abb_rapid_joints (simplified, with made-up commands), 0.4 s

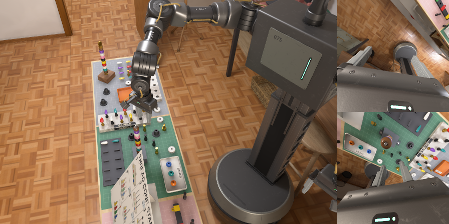R joints 101 30 -115 80 -72 13 -55, 597 -295 228, 0 0 -100, 26 -97 0, 37. L joints -39 135 41 107 -72 30 142, 484 402 403, 0 0 -100, 0 -100 0, 110. Torso joints 836. Camera 1032 405 1160, -42 -52 -74, -78 63 0
T_ROB_R: MoveAbsJ [101.0,30.0,-115.0,80.4,-72.5,12.7,-54.6], v10, fine, tool0;
T_ROB_R: g_MoveTo 37.0;
T_ROB_L: MoveAbsJ [-39.2,135.5,40.8,106.6,-71.6,29.6,141.6], v10, fine, tool0;
T_ROB_L: g_MoveTo 110.0;
Set_torso [836.3];

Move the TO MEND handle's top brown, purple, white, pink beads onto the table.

T_ROB_R: MoveAbsJ [102.6,20.8,-121.6,63.9,-70.3,22.1,-62.2], v200, fine, tool0;
T_ROB_L: MoveAbsJ [-39.3,135.6,40.9,106.6,-71.5,29.6,141.7], v10, fine, tool0;
